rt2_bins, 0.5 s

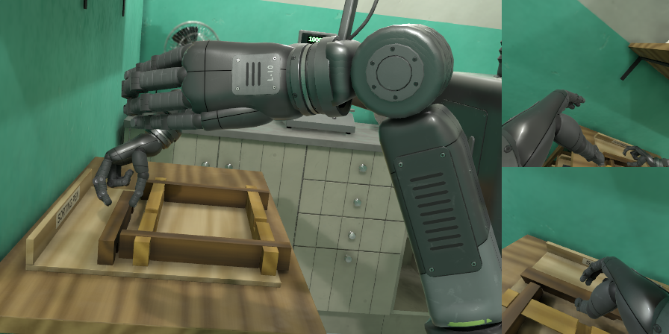R 621 -207 80, 0 41 -91, 100 0 0, 32, tips 15 23 124, 23 70 125, 7 70 125, -9 40 66, -21 39 60. L 498 261 350, 34 -88 -33, -94 -34 -5, 96, tips 15 12 123, 21 -106 124, 4 -106 125, -13 -107 122, -28 -104 102. Base. Camera 489 832 406, -10 -97 -22, -99 8 11

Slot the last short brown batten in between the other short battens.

0 128 128 106 128 128 130 168 128 128 128 128 128 128 128 128 128 128 128 128 128 128 128 128 128 128 128 128 128 0 128 128 128 128 128 128 128 128 128 128 128 128 128 128 128 128 128 128
